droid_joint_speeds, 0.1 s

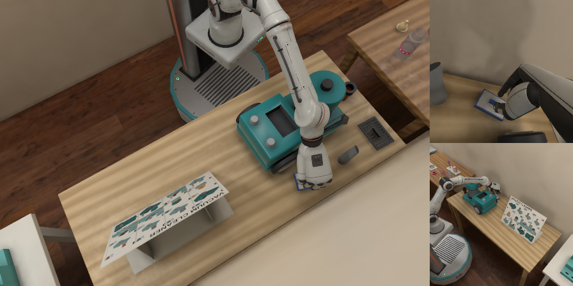R joints 23 36 78 -22 33 17, 777 -300 67, 6 3 -100, 79 -61 3, 7, tips 21 46 176, 22 87 178, 9 62 106, -14 57 94, -30 56 85. Torso joints 320. Base. Camera 715 -697 1133, -26 22 -94, 73 69 -4

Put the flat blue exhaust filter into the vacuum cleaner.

[0.01, 0.01, 0.00, 0.01, -0.01, -0.02, 0.95, 0.000, 0.000, 0.000, 0.000, 0.000, 0.000, 0.000, 0.000, 0.000, 0.000, 0.000, 0.000, 0.000, 0.000, 0.000, 0.000, 0.000, 0.000, 0.00]
